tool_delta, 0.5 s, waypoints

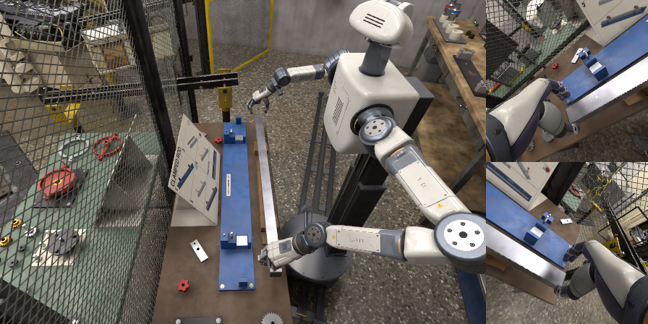R 90 868 1219, -2 100 1, -100 -2 -3, 62, tips 15 8 124, 24 85 126, 6 85 125, -10 40 66, -21 39 60. L 117 878 391, 0 100 0, 100 0 2, 61, tips 15 -9 124, 24 -85 126, 6 -85 125, -10 -40 66, -22 -39 60. Base. Camera 985, 0 72 69, 100 -1 0

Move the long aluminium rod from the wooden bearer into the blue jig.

R502497515502501501499t500500500i500500500m500499500r500500499l500500500 L500500506500500500501t500500500i500500500m500500500r500500499l500500501 B500500500
